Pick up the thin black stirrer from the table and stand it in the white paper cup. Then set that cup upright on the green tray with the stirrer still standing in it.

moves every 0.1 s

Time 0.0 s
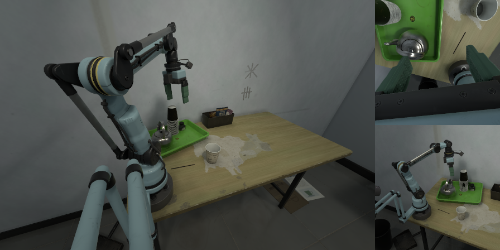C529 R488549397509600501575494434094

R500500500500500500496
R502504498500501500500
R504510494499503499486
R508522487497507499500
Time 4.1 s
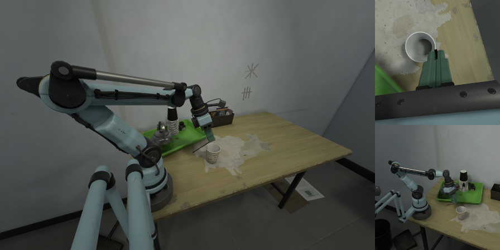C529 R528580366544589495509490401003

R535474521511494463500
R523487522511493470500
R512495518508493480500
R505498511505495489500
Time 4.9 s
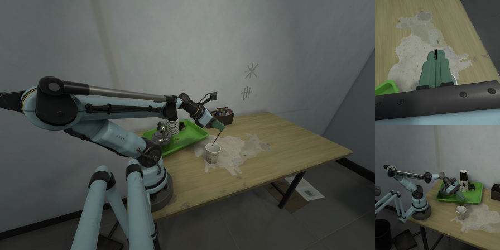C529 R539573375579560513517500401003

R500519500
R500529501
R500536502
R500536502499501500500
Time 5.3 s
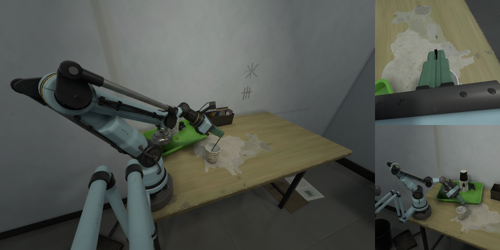C529 R539584375579560513516500401003

R500529501
R500523500
R500518500500500501540
R500512500500500501540
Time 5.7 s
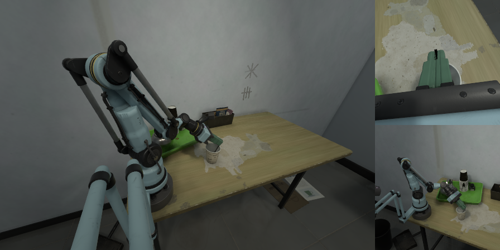C529 R539594375579560512516500401003

R499505500500500500540
R499501500500500500540
R500500500500500500540
R500500500500500501540
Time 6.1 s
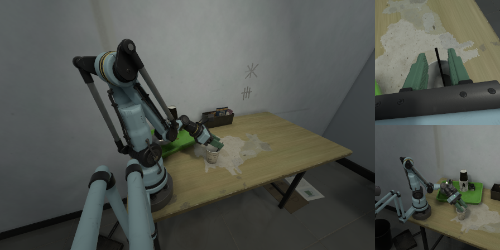C529 R539595375579560512516500401043

R500500500500500500540
R500500500500500500540
R500500500500500500540
R500500500500500500531
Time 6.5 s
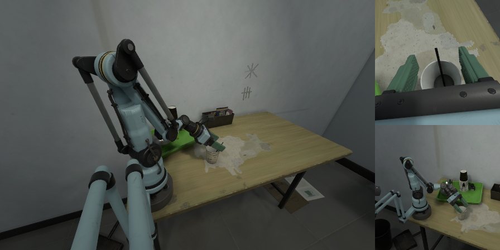C529 R539595375579560512516500401077

hold
hold
hold
hold
R496506499500500503500
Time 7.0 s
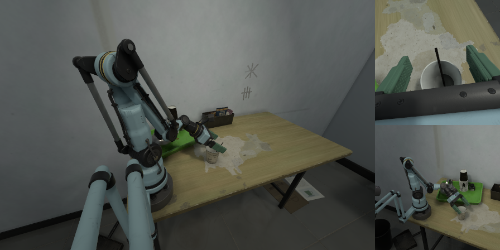C529 R539595375579560512516500401094

R492513498499500507500
R490522498498500510500
R491529498498500513500
R495527499498500512500
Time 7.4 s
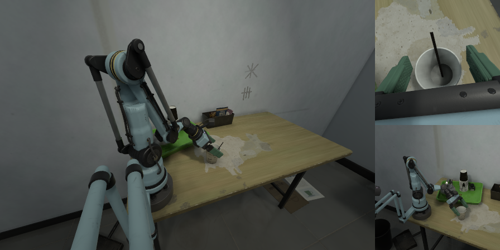C529 R535603375571570511516500401094

R497520500499500509500
R499511500
hold
hold
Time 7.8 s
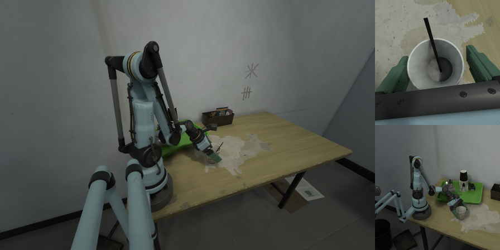C529 R535609375565575511516500401094

R499500500500500500475
hold
R500500500
hold
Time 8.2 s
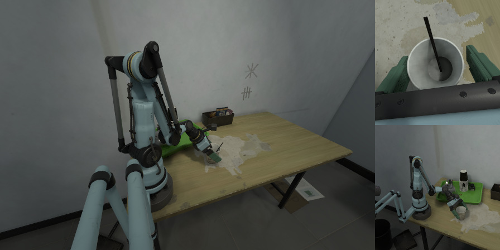C529 R535609375565575511516500401094

hold
hold
hold
hold
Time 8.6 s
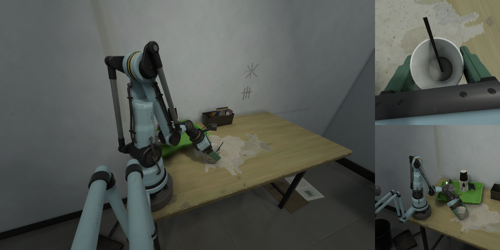C529 R535609375565575511516500401074

hold
hold
hold
R500500500500500500497
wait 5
